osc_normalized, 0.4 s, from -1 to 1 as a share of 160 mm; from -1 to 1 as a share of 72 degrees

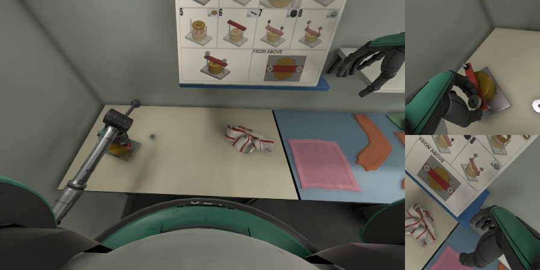R 419 -378 1193, 0 1 -100, 98 18 0, 65, tips 15 7 124, 21 86 126, 4 86 125, -13 87 122, -28 89 109. L 394 361 895, 1 0 -100, -31 -95 0, 29, tips 15 -25 125, 24 -69 125, 6 -69 125, -10 -41 65, -22 -39 59. Base. Head 2 55. Camera 79 3 1431, 55 2 -83, 4 -100 0

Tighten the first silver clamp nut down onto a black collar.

[0.000, 0.000, 0.000, 0.000, 0.000, 0.000, -0.35, 0.000, 0.000, 0.000, 0.000, 0.000, 0.000, 0.000, 0.000, 0.000, 0.000, 0.000, 0.000, 0.000, 0.000, 0.000, 0.000, 0.004, -0.003, 0.001, -0.001, -0.375, 0.83, 0.002, -0.024, -0.005, 0.001, 0.015, 0.001, 0.000, 0.009, 0.001, 0.000, 0.000, 0.000, 0.000, 0.000, 0.000, 0.000, 0.000, 0.000, 0.000, 0.000]
